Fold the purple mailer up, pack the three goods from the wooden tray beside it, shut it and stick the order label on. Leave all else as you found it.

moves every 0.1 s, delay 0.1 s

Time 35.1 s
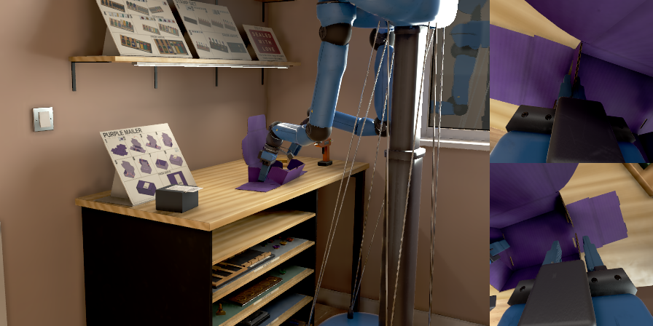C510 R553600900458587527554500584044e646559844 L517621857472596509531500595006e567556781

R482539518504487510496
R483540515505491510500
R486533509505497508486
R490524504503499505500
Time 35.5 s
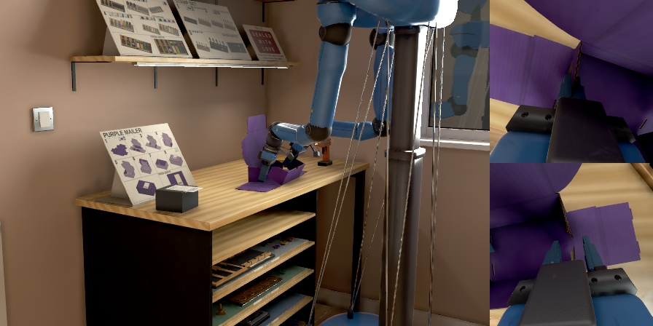C510 R547615906444578527543500590032e644559845 L517621857472596508531501595006e567556781

R490516502501500502489
R480514506
R473517509499500500480
R482516507
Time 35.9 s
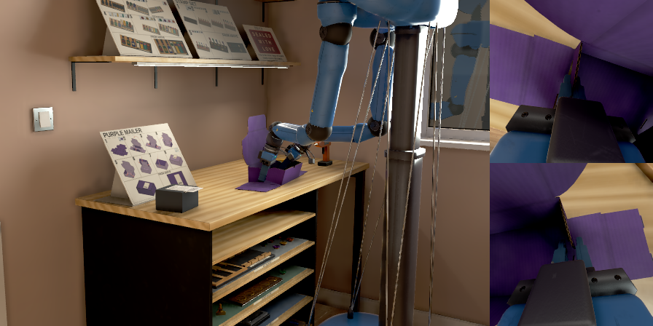C510 R539620909442577527543500590008e637559850 L517621857472596509531500595006e567556781

R494511502
hold
L500507500499500498512
hold
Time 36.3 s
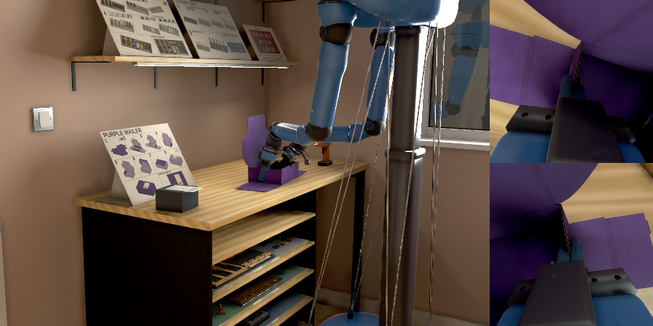C510 R538620909443577527542500591007e636559850 L517621857472596508531501595006e567556781

hold
hold
L499504501500500498500
L498500502
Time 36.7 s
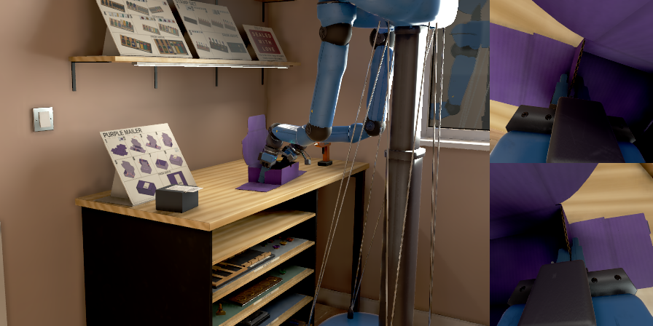C510 R538620909443577527542500591007e636559850 L517623857474596508531500595018e567556781

L498499502
L499494501
L499485501500501499508
L499467500499505497500
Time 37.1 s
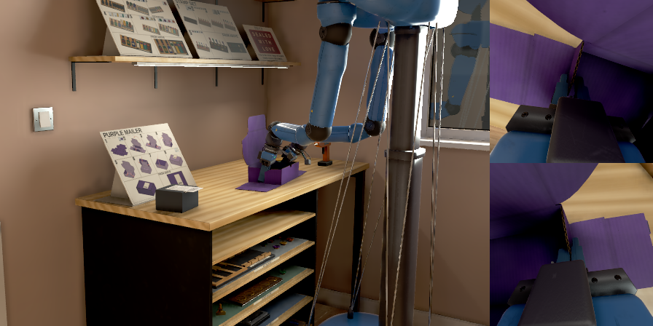C510 R538620909443577527542500591007e636559850 L517619857475596509531500595018e567556780

L498453495498509494482
L492461478497509492500
L485477460496506492500
L481494449496503492500
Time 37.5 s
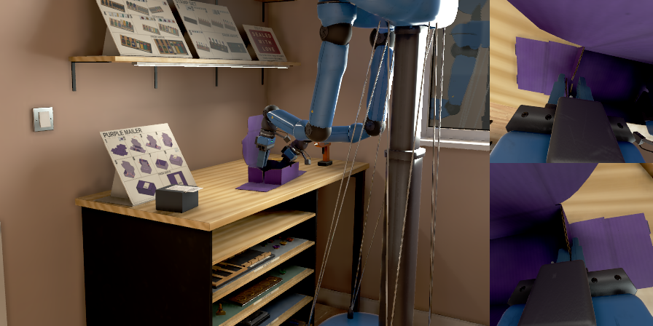C510 R538620909443577527542500591007e636559850 L514603847485599507542500591022e566557777

L479507447496501492500
L479521450496500493500
L479531455496500494500
L479536457496500494500
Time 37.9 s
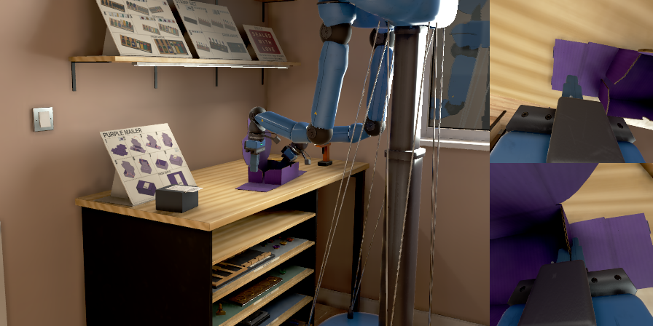C510 R538620909443577527542500591006e636559850 L505610825496600503543499590000e566558770

L480535461497499495500
L488522476
hold
L498501501
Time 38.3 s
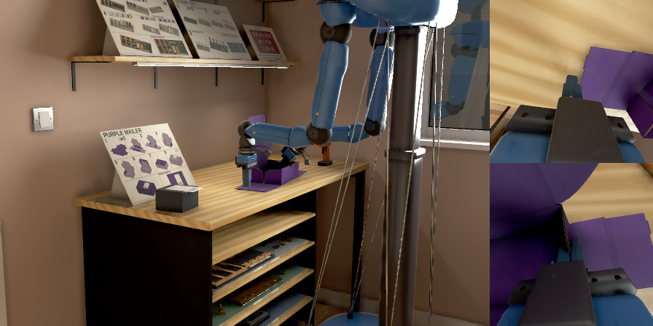C510 R538620909443577527542500591006e636559850 L500620813500600501542499591000e565558768

L499501502499500500500
L499502503
L500509506
L501516508
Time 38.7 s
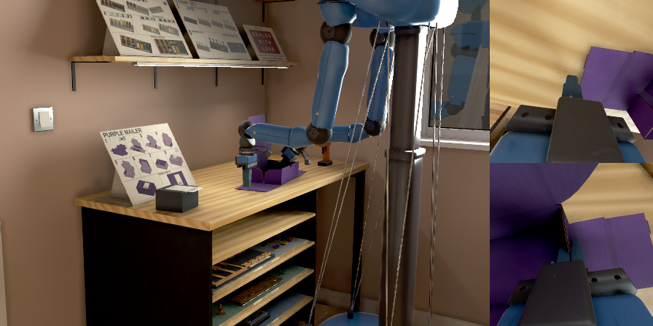C510 R538620909443577527542500591006e636559850 L500621814500600500542500591000e565558769

L501516508499500500500
L501511506
L501505507
L502502508
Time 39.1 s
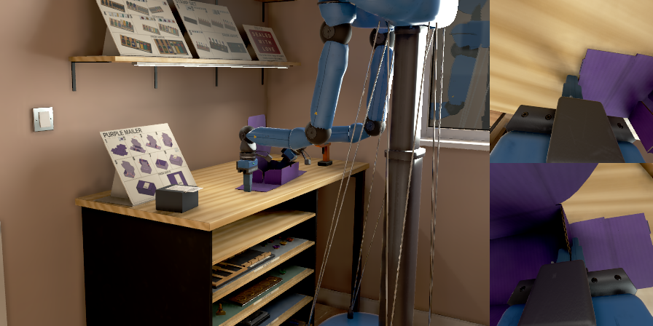C510 R538620909443577527542500591006e636559850 L501625816500600499542501591000e564558770

L502499507501500500500
L500496504502500501500
L500492505506500505500
L501489505511500508500
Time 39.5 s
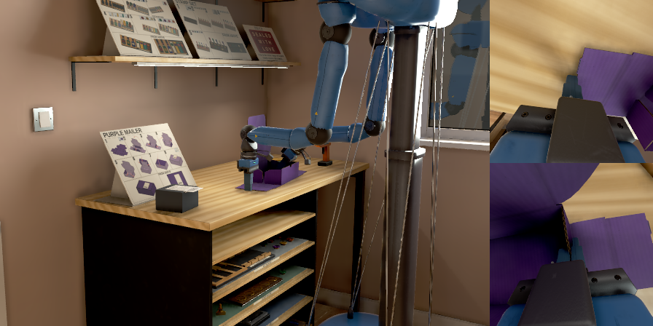C510 R538620909442577527542500591006e636559850 L501623817496600502542499591000e567558768

L502486506515500508500
L503485508517499507500
L504484511518499504500
L505486514517499500500
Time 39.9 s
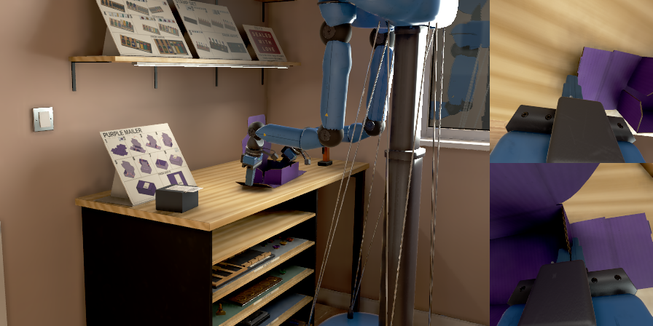C510 R538620909442577526542500591006e636559850 L503617819486596526541482589000e577559760

L505496519511500497500
L505507523504501495500
L507519525498503493500
L508526524494503492500
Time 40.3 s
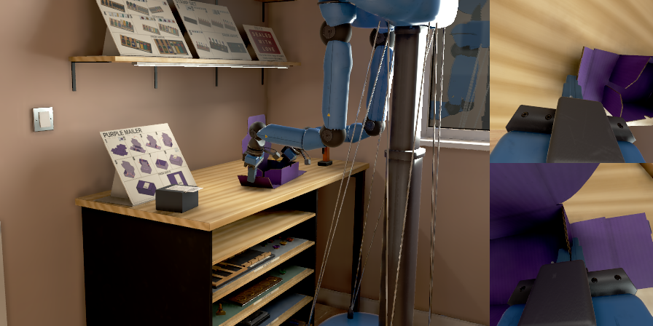C510 R538620909443577527543500590006e636559850 L505618827492594533541473587000e575559762

L508524522493502493500
L505512517495502494500
L503500510502502494500
L501494506509501493500
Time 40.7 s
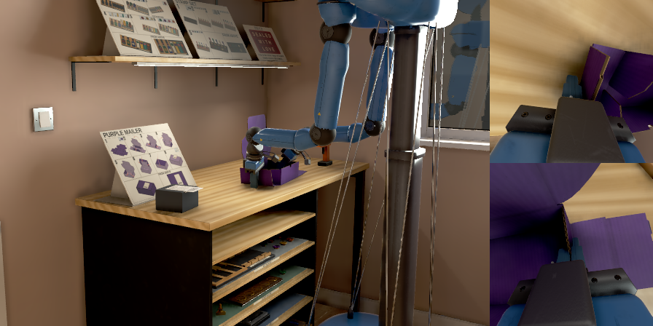C510 R538620909443577527543500590006e636559850 L509624834503596529541473587000e568558767

L500491505514500493500
L500490505515499494500
L500493504509499497500
L499497502503500499500
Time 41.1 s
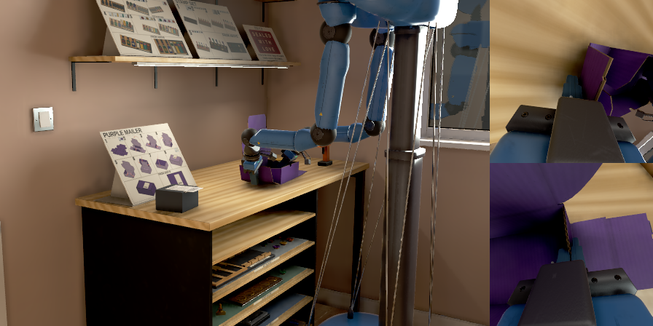C510 R538620909442577526542501591006e636559850 L509620835510588545538454581000e569559766

hold
hold
L499499502501499500510
L500495506505499499500
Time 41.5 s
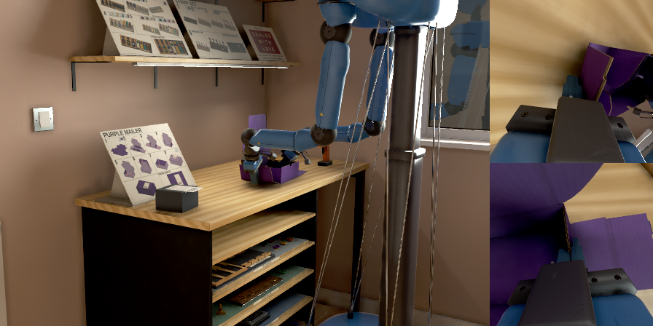C510 R538620909442577526542502591007e636559850 L509620835510588547537453580000e569559765

L502491509508498499540
L503488509506498502500
L504487510501498504540
L506490514499497505540
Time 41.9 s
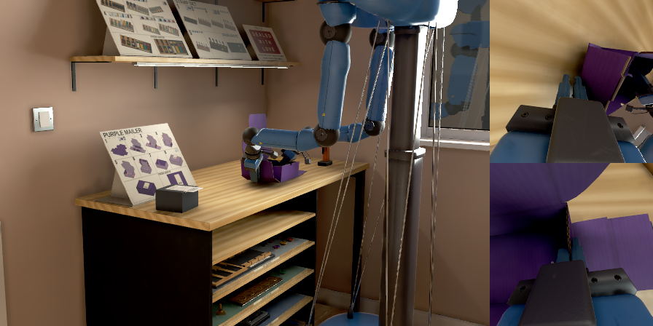C510 R537620909442578525541502591007e636559851 L510615837507585553537449578026e572559763

L504491512498497507540
L499485502499497506539
L496480495500497504500
L499484502500498503500
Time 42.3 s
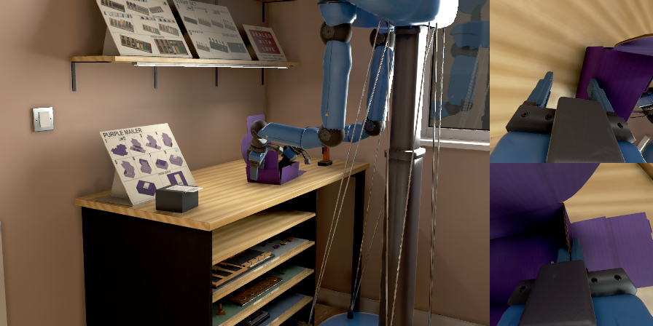C510 R538620909442577527543501590007e636559850 L511608839497586551537453580079e576559761

L504492515501499502491
L508499524500500501500
L510504528498500501467
L511506529497500501500
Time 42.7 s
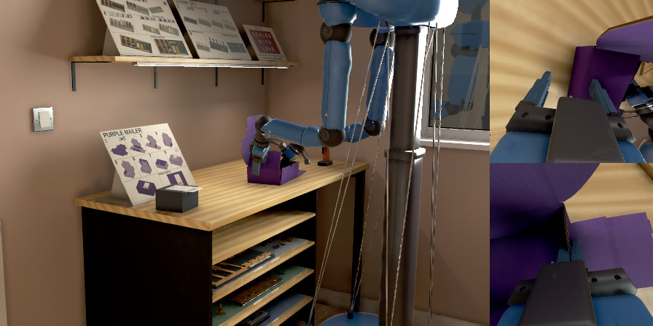C510 R538620909442577526542501591007e636559850 L515606847493586551538455581062e575559762

L512506528495500501478
L513508521490501501500
L514511515486502502500
L509514508484501504500
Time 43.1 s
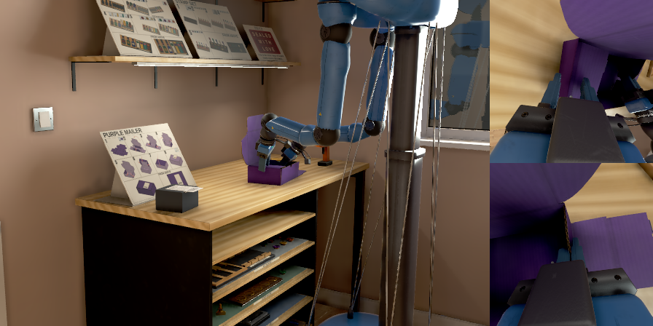C510 R538620909442577526542501591007e636559850 L521608856491591539540467586040e571559768

L503516503484501505500
L500516500485501506500
L498515498485500506495
L497513498487500505500
